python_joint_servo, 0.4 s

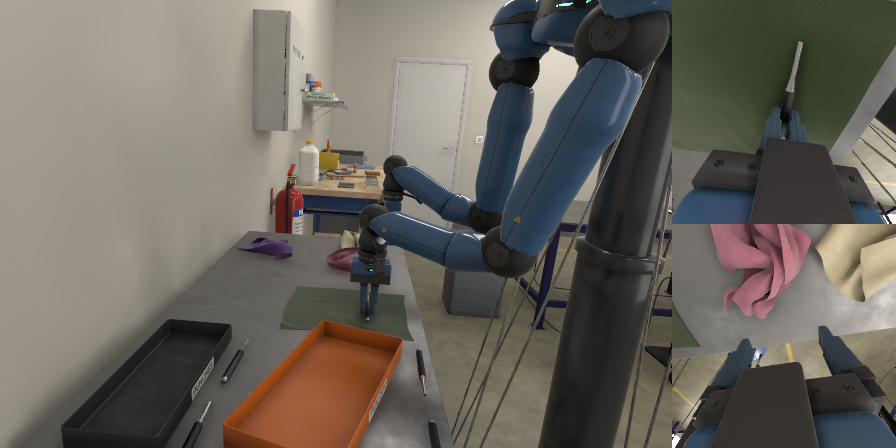R joints 40 -3 117 0 -114 -40, 326 -423 106, 0 0 -100, 0 -100 0, 94. L joints -43 11 84 0 -95 -49, 394 -74 18, 0 0 -100, -100 3 0, 13. Torso joints 785. Base. Camera 442 892 469, 4 -97 -24, -100 -6 5
right.servo_j([0.700, -0.057, 2.042, -0.001, -1.985, -0.701])
right.gripper.move(0.094)
left.servo_j([-0.746, 0.198, 1.458, -0.002, -1.656, -0.851])
left.gripper.move(0.013)
torso.move(0.785)
base.move(0.000, 0.000, 0.000)

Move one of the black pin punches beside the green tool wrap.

left.servo_j([-0.755, 0.188, 1.466, -0.002, -1.654, -0.841])
left.gripper.move(0.000)
